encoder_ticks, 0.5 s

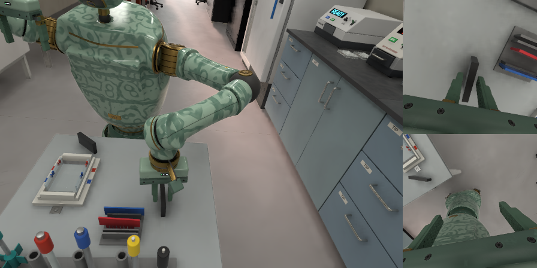R joints 140 40 -67 124 -97 138 -135, 340 -153 276, 0 0 -100, 0 -100 0, 110. L joints 122 61 -106 97 -116 102 -154, 565 358 37, 1 1 -100, 38 -92 0, 27. Torso joints 142. Base. Camera 955 480 559, -79 -10 -60, -22 97 13
3636,2502,1288,3463,947,3618,509,110,3438,2737,843,3153,723,3209,299,27,142,0,0,2048

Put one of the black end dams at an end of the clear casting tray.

3636,2502,1288,3464,948,3618,509,110,3451,2736,844,3154,723,3224,294,8,142,0,0,2048
